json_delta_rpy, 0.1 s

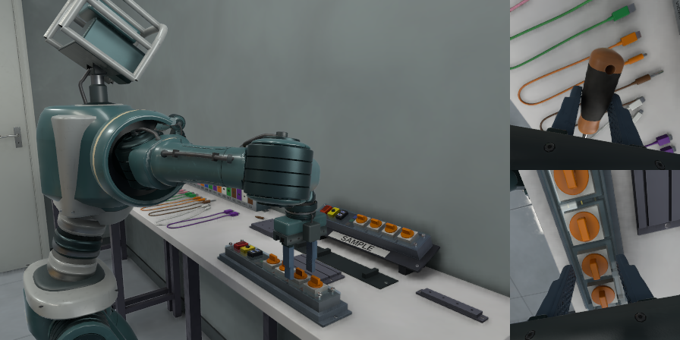R 337 -330 917, 1 0 -100, 100 0 1, 50. L 450 538 979, 7 7 -100, 80 -60 1, 32. Base. Camera -197 -939 1288, 56 81 -18, 82 -57 -1

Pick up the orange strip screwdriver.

{"left": {"position": {"x": -0.3, "y": -12.5, "z": 3.0}, "rotation": {"roll": 0.8, "pitch": -0.2, "yaw": -4.0}, "grip": 0.00}}
